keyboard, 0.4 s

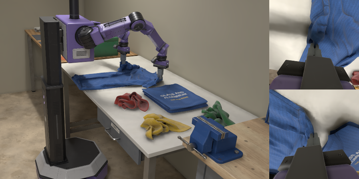R 208 687 1977, 0 100 0, 85 0 -53, 3. L -56 655 2186, 0 100 0, 62 0 -78, 5. Base. Camera 1546, 2 37 93, 100 -5 0

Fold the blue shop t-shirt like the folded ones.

R> d13 r8 w7 q5 z3 L> a8 r13 w49 e12 x5
